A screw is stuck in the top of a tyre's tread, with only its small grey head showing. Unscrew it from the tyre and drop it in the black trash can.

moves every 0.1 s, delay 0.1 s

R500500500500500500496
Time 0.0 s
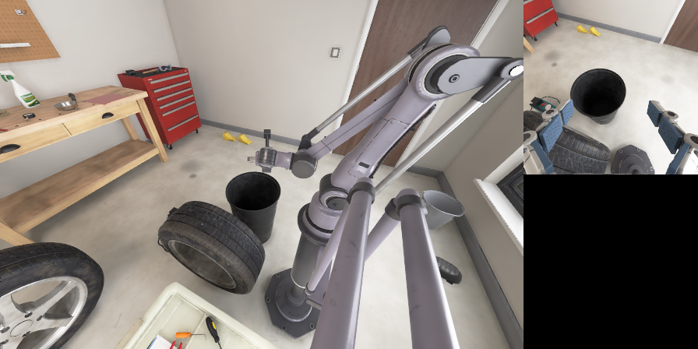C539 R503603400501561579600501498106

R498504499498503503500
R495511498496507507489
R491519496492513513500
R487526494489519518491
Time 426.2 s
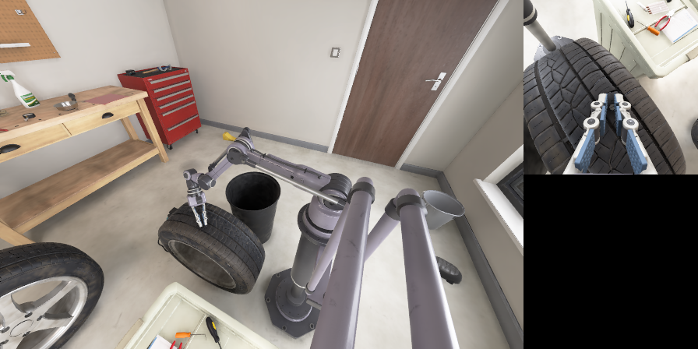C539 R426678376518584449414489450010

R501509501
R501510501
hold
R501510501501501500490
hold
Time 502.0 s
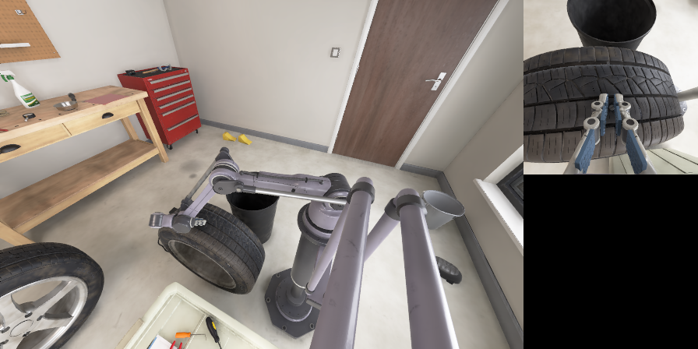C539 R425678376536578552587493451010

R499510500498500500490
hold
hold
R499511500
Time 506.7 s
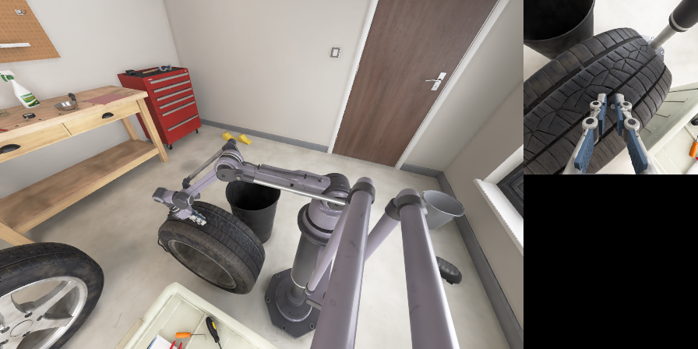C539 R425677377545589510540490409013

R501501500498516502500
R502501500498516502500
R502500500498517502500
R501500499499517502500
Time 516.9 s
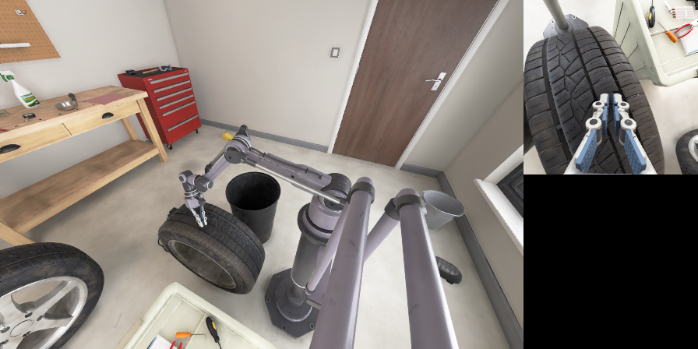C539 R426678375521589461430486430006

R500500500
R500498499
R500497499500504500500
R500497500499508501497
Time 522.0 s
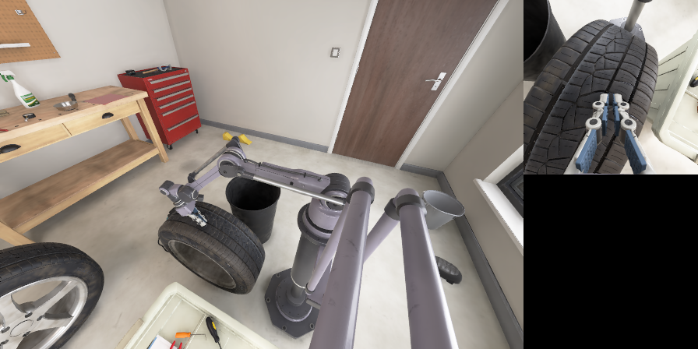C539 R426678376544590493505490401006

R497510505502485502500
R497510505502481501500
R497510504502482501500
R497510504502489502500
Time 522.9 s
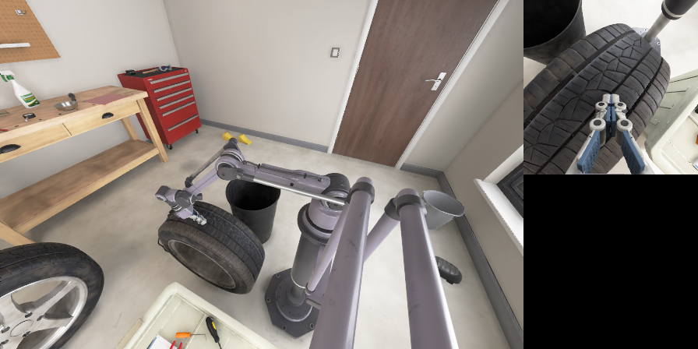C539 R426678377544589507532492406000

hold
R500500500500500500500
hold
hold
hold
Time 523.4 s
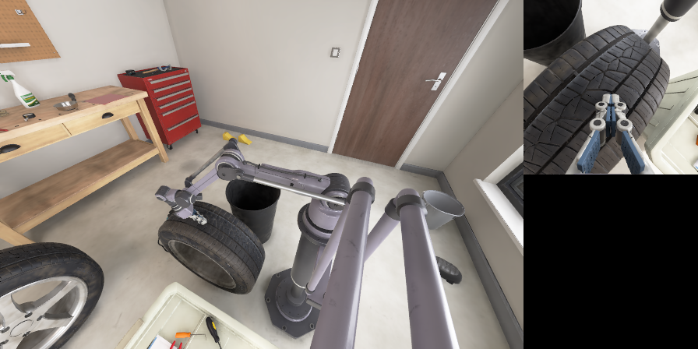C539 R426678378545589507532492405000

hold
R498499499500500502513
R498497499500501503500
R499496498499507503500
R499497496499514502500
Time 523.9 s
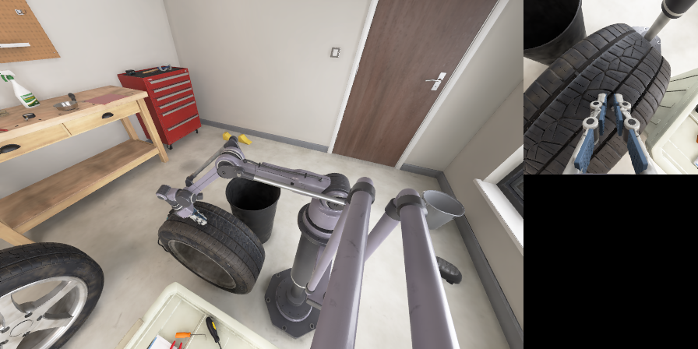C539 R426677377543590506530492405013

R499498497500517501497
R499500498500516500500
R500502499500510500500
hold
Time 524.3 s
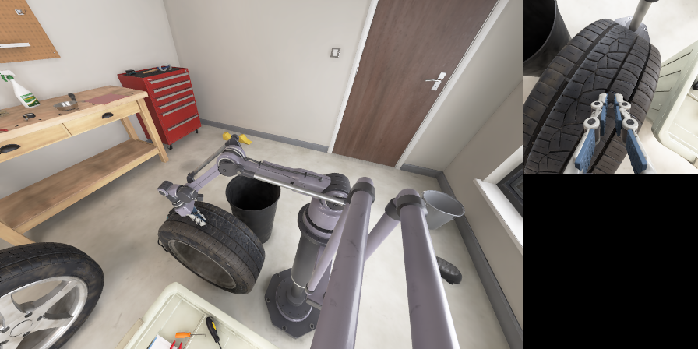C539 R426677376542591496507492401010

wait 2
R501500500
R502500501499499500500
hold
R500500500500499500500
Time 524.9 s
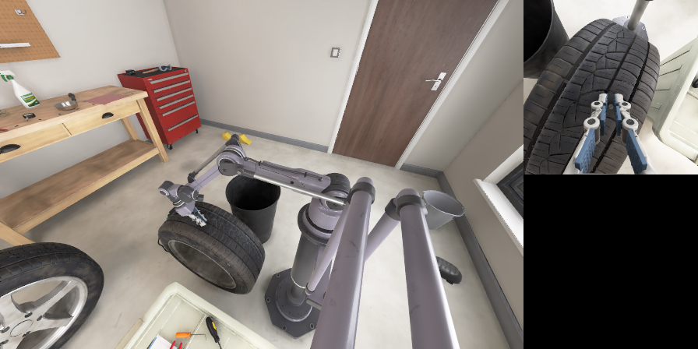C539 R426677376542591496507492401010

hold
hold
hold
R500503500
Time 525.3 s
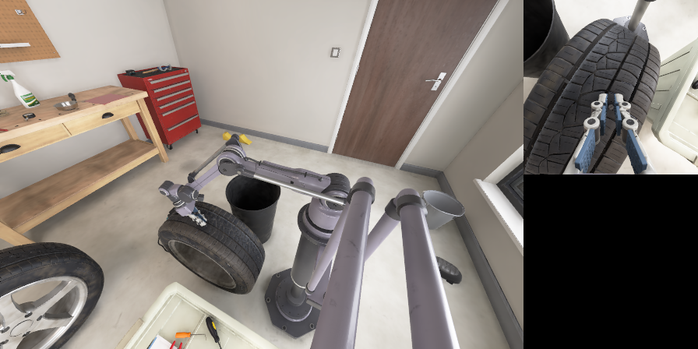C539 R426677376542591496508492401010

R500505501
R499506501
R499509501
hold
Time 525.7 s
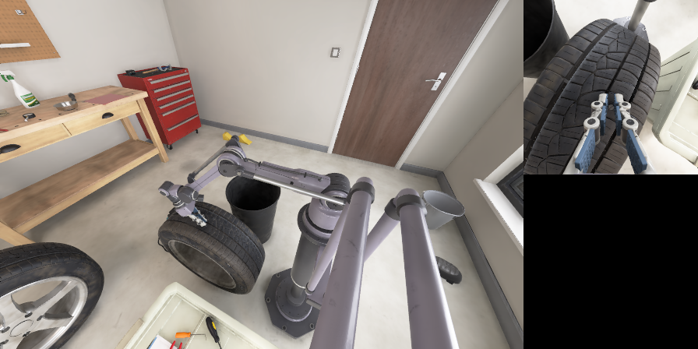C539 R426678376543590496508492401010

hold
R499510501
R499511501500500501490
hold
hold
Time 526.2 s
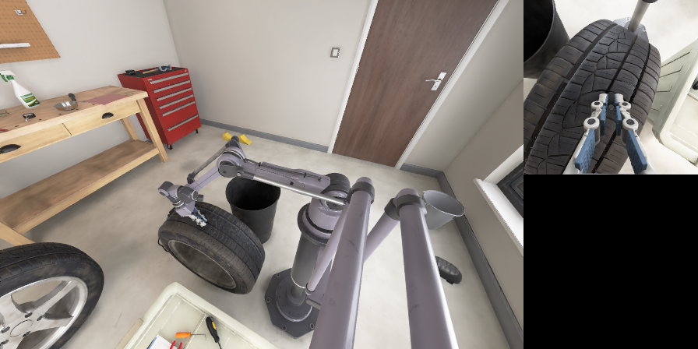C539 R426678376543590496508492401010

R499511501
hold
R499510501500500502500
hold
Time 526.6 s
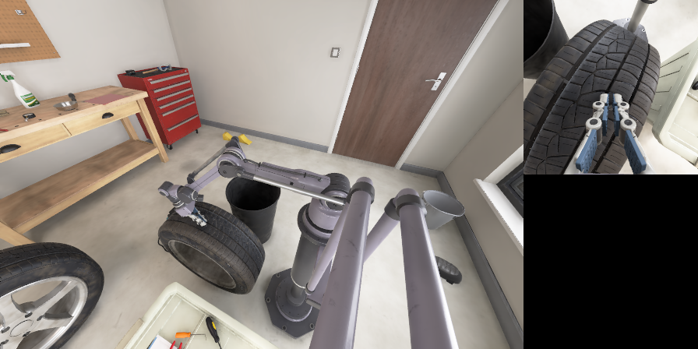C539 R426678376544590495508491401006

hold
R498511503501492501500
R497511504501484501500
R496511504501481502500
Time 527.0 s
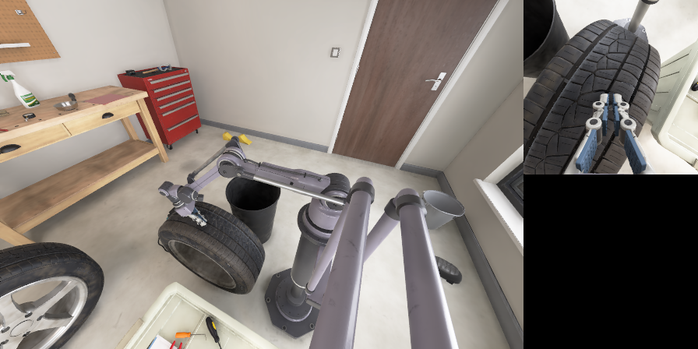C539 R426678376544590497512491401006

R496511504501481502500
R496511504501481501500
R496511504501482501500
R497511503501488502500
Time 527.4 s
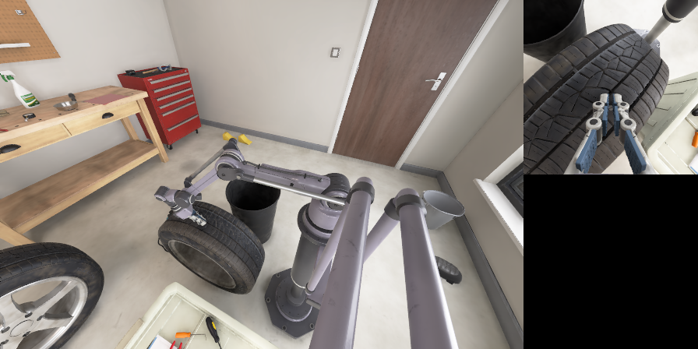C539 R426678377544589507535490407006

hold
hold
R496511502
hold
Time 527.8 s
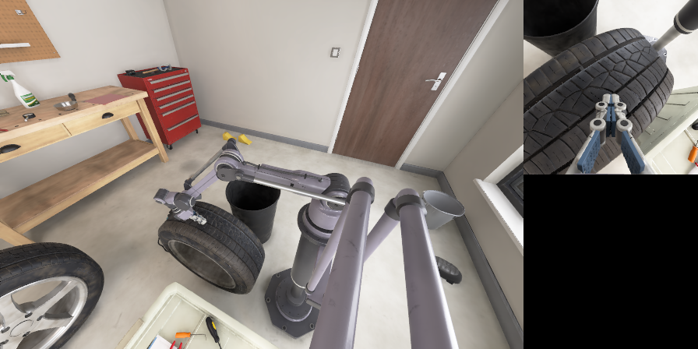C539 R426678378544589514547491412000

hold
R497505499
R497503499
hold
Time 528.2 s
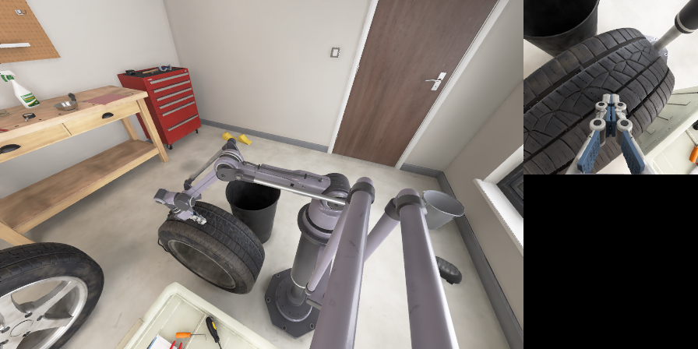C539 R426678378543589514547491412000

hold
R500500500500500500500
hold
hold
hold
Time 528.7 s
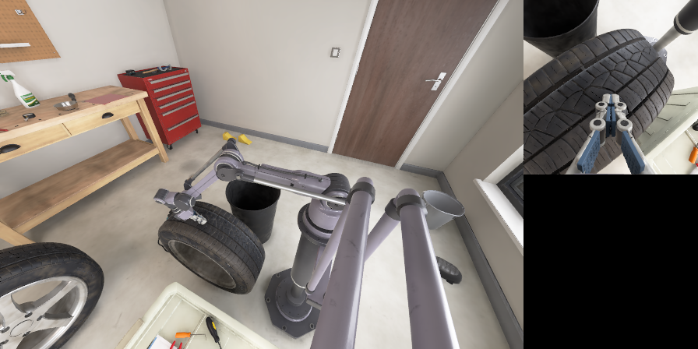C539 R426678378544589514547491412000

hold
R499498496501508502510
R499496494501516503500
R498497494500518503500
R499498496499518502500
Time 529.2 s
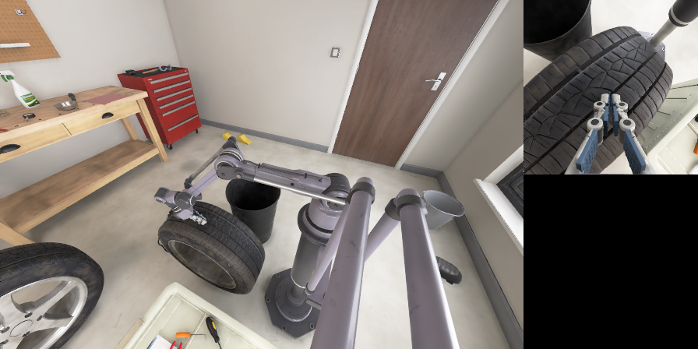C539 R426677377543590510537493407009

R500499498498519501500
R500499498498517501500
R500500499499510500500
hold
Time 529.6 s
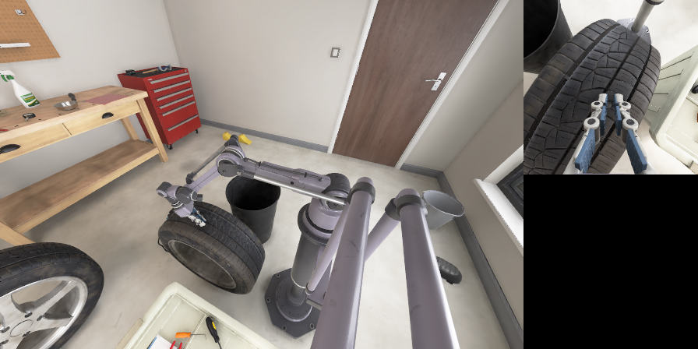C539 R426677375542591497511492401010

hold
hold
R501500502
R503500503
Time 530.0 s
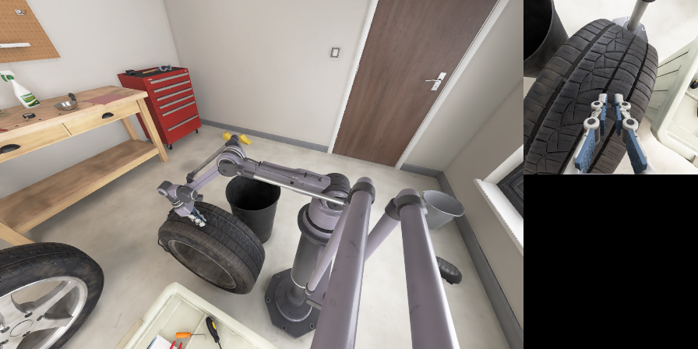C539 R426677375543590496508491401010

R502501503
R501502501
R500502500
hold
